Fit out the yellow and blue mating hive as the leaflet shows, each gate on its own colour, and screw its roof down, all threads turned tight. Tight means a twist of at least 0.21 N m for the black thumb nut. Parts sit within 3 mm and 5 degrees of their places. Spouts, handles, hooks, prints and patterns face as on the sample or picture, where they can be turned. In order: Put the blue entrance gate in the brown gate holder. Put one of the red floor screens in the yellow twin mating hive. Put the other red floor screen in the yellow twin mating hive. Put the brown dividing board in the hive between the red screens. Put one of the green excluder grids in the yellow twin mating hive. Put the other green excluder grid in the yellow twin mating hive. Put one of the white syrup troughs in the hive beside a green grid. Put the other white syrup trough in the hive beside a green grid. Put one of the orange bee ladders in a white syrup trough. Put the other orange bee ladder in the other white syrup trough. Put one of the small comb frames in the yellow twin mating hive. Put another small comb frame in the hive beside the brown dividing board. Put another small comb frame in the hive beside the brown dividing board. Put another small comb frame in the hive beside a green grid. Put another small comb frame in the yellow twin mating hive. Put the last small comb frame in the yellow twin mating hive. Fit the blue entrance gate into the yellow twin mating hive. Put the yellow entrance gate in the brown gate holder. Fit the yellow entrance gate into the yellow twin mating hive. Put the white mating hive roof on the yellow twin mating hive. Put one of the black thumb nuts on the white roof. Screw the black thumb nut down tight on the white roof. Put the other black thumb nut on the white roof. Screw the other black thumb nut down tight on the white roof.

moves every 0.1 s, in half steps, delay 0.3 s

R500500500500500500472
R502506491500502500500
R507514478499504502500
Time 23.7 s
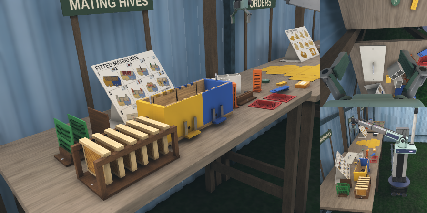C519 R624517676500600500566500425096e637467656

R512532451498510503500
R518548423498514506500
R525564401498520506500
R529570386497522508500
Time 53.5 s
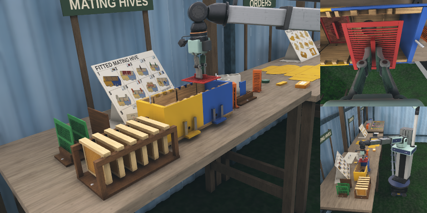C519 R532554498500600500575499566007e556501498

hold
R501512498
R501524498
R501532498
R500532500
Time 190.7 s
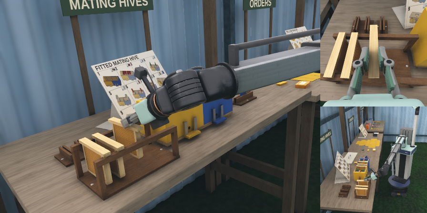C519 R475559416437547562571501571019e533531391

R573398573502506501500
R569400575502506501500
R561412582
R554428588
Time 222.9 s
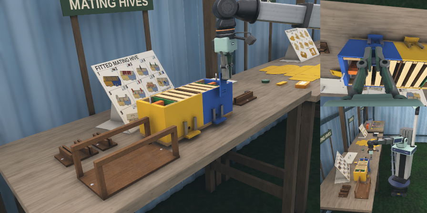C519 R554555479501600498429500430007e578503482

R480506520
R489502512
hold
hold
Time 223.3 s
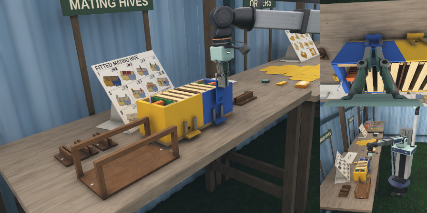C519 R550559481501600498425500434007e575506483

hold
R495508506
R492518511
R492524511498502499500
R494526508
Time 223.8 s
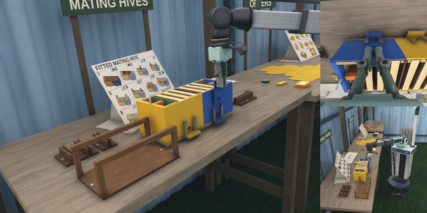C519 R550559481501600498425500434007e574506484

R496524505
R499526502
R499534502
R500542500
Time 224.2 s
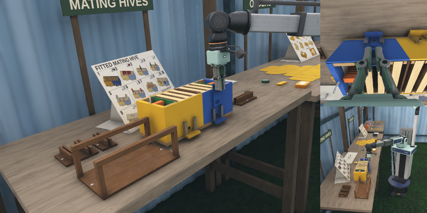C519 R548563483502600498425500434007e572509485

R500550500
R500552500
R500544500
R500530500
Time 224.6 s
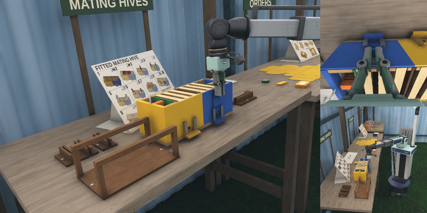C519 R548570483502600498425500434007e572515486

R500516500
R500508500
hold
hold
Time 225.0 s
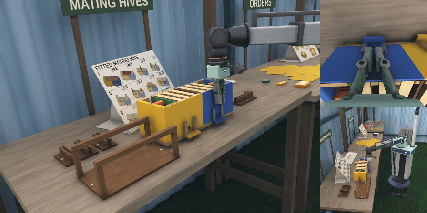C519 R548576483502600498425500434007e572520486

R500500500501500498517
hold
hold
hold
hold
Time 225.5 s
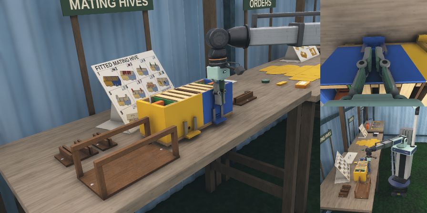C519 R548576483502600498425500434007e572521486

hold
R500498500
R500484500
R500464500
R500432503
R500406507500504500500
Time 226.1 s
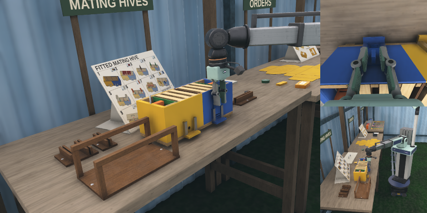C519 R548576483502600498425501434024e572521485

R496402525504514498500
R494416548508526493540
R489442577514544491540
R484462601518558489540
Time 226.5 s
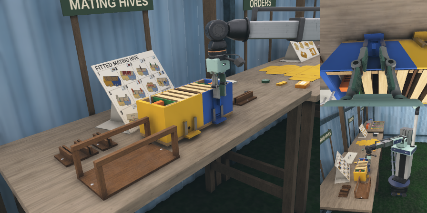C519 R548567484502600498424501435024e572513486

R482476617523566490540
R481484624524570491529
R480488625526570492500
R480492625528570493500
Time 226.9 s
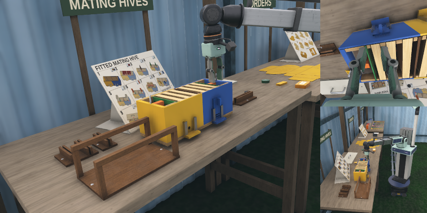C519 R547555494507600504412508452039e568502492

R480508625529570495500
R481526624532568497500
R483550622534566498500
R482568617533562500500
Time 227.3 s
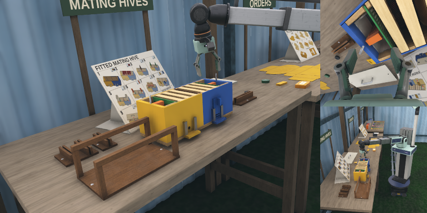C519 R543553515515598514402516492068e559501506

R483586608532558501500
R485596599529552502500
R486604588528546503500
R488602576525540504500
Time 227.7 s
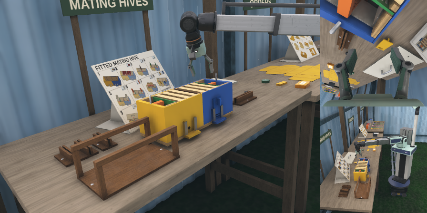C519 R540559536524594524407515533068e551508519

R491588558519530505500
R494564541513520502500
R497534523509512502500
R499516512
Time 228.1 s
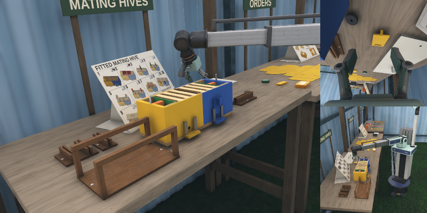C519 R538576551531590531420507560068e545525529

hold
hold
hold
R508514503502500501500
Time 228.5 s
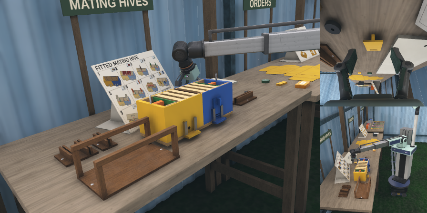C519 R537584556533588533426502568068e543533533

R516528509502502501500
R521542516
R521548519502502501500
R517544518
R513536512
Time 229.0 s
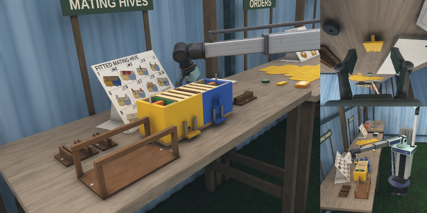C519 R538587557532588534427501568068e545537533

R507522508
hold
R502504501
R502500501500500500460
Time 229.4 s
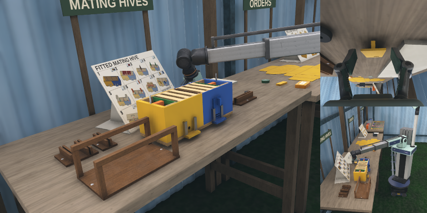C519 R541593560532588534427500569068e547542535

R500500500500500500460
R500500500500500500460
R500500500500500500460
R500500500500500500490
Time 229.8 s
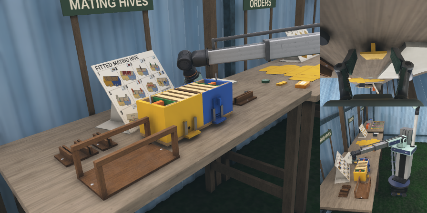C519 R541595560532588534427500569067e547543536

R500500500500500500490
R500500500500500500490
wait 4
R500484500
R501464498498496499500
R507434498497486498500
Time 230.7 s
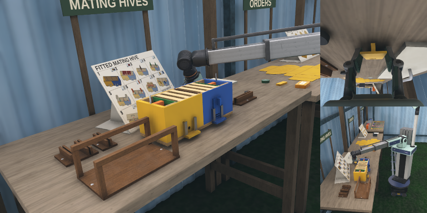C519 R541595560532588534427500569045e547543536

R512414497491472496500
R518404496488458493500
R522408494486446489500
R523432493487440488500
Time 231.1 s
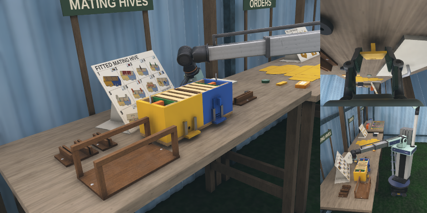C519 R542588560531588534425501566045e548539535

R523458493487438488500
R525480494487436488500
R526492492488432486500
R529496492489430484500
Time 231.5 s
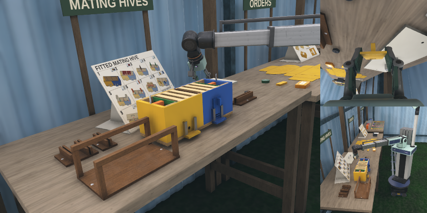C519 R546574559525590536407512535045e556523533

R529498492491428486500
R529498492492428484500
R529498492492426484500
R527496491495426484500
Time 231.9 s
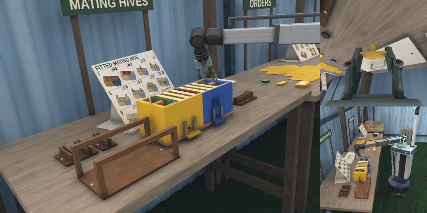C519 R550572558519590538402520501045e562522531

R528496493496426482500
R528496493499426482500
R529498492499428482500
R529498492502428481500
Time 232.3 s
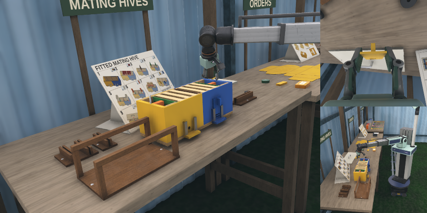C519 R554572557510591541413528460045e572522529

R529498492502428481500
R529498492503426480500
R529498492506428479500
R529498492509428479500
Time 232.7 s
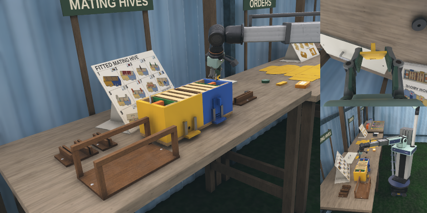C519 R559572555502590543440536428045e581522526

R529496492509428479500
R527496491511428478500
R529496492511428478500
R529498492514430478500
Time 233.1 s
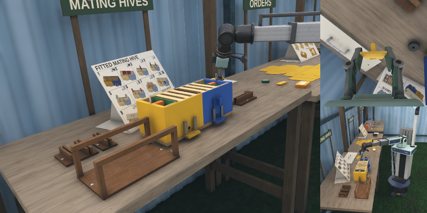C519 R564571554494589545479543412045e591522523

R528498493515430476500
R528498493518430476500
R529496492518430476500
R529496492520430477500
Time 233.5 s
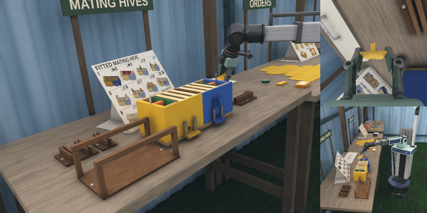C519 R569571553486587547521549415045e600522521

R529496492521432476500
R529498492524432475500
R527498491524434475500
R529496492527434475500
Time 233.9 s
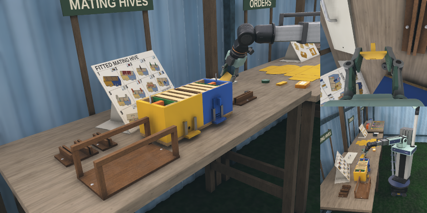C519 R573570551478584549558552437045e609523519

R529496492528434473500
R529496492529434475500
R527498491529436475500
R529498492532438474500
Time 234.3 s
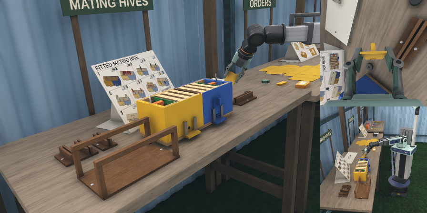C519 R579570550469580551585547477045e621525516

R529498492533438473500
R529500492533438473500
R529500492536438472500
R529504492536442472500
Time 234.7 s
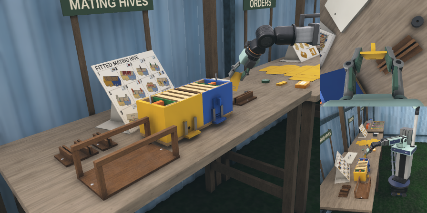C519 R583569548462576553592534518045e630527514

R527506491537444475500
R520506493530456480500
R516504495522468484500
R510502497513482490500
